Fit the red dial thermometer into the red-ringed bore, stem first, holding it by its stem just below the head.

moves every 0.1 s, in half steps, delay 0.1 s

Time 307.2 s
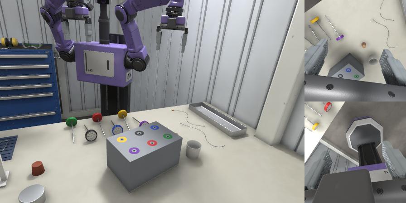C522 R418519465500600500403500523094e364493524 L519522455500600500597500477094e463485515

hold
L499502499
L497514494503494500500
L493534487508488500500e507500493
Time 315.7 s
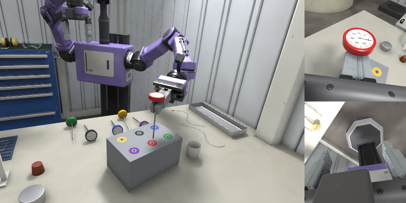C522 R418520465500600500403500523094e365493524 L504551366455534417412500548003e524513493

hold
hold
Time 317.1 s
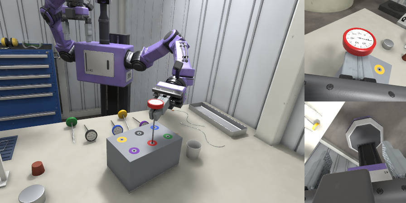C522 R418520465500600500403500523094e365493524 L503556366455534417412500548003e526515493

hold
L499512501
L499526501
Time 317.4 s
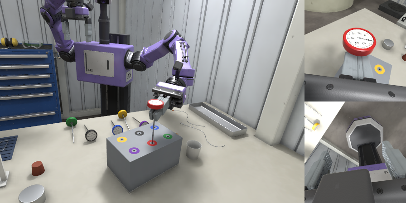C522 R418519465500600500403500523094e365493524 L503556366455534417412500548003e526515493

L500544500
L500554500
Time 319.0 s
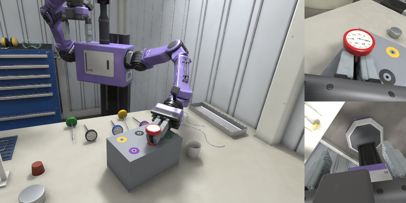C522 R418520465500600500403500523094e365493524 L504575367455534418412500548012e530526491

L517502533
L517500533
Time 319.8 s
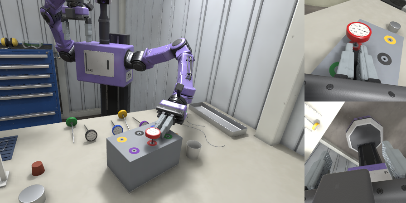C522 R418519465500600500403500523094e365493524 L508575375455536418412500548012e536524498

L505494514500500500540
L513486529500500500540
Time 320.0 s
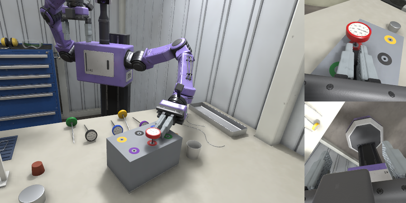C522 R418520465500600500403500523094e365493524 L508575375455536418412500548016e536524498

L522468545500500500540
L528452551500500500522
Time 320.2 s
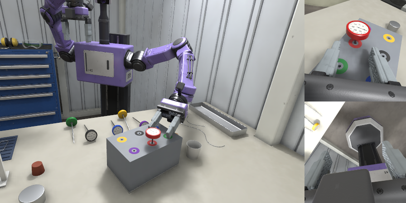C522 R418520465500600500403500523094e365493524 L509574378456536418412500548066e537523500

L525444548
L520448536
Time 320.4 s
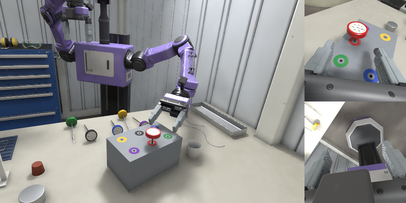C522 R418519465500600500403500523094e365493524 L512569382456536418412500548074e539521504

L512464522
hold
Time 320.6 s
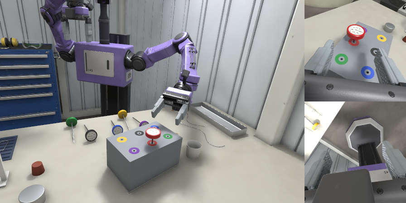C522 R418519465500600500403500523094e365493524 L513565385456536418412500547074e539517509

hold
hold
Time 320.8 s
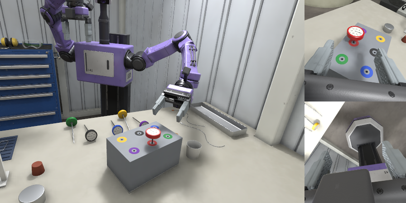C522 R418519465500600500403500523094e365493524 L514564386456536418412500548074e539515510

hold
hold
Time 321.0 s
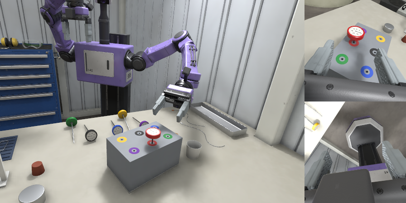C522 R418520465500600500403500523094e365493524 L514564386456536418412500548074e539515510

hold
hold
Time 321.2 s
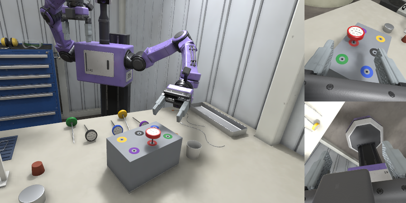C522 R418519465500600500403500523094e365493524 L514564386456536418412500548074e539515510

hold
hold
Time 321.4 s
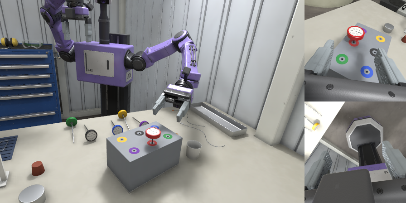C522 R418519465500600500403500523094e365493524 L514564386456536418412500548074e539515510

hold
hold
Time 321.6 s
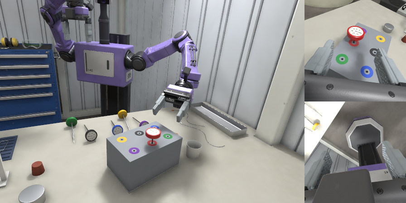C522 R418519465500600500403500523094e365493524 L514564386456536418412500548074e539515510

done
